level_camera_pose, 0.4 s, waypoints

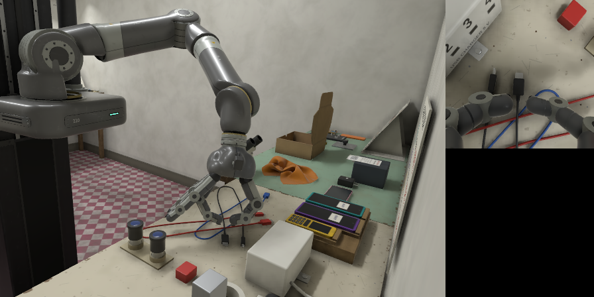R 30 348 596, -4 94 -34, -100 -5 -4, 15, tips 0 -20 158, 30 122 159, 0 18 160, -30 124 157. Camera 1146, 2 28 96, 100 -7 0
R508587399496594466400495496015t500500500i500500500m500500500r500500500

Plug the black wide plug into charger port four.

R507593397497594465400495497015t500500499i500503497r500501500
